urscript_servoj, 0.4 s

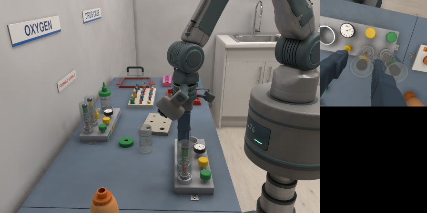R joints -15 31 116 0 33 38, 495 121 150, 0 -1 -100, 39 92 -1, 52. Torso joints 239. Base. Camera 722 763 549, -22 -89 -40, -97 24 -2
servoj([-0.2562, 0.5374, 2.0297, -0.0083, 0.5768, 0.6612])
rq_move(107)
set_torso([0.239])
set_base([0.000, 0.000, 0.0000])

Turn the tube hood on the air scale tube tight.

servoj([-0.2668, 0.5061, 2.0941, -0.0147, 0.5452, -0.2737])
set_base([0.000, 0.000, 0.0003])
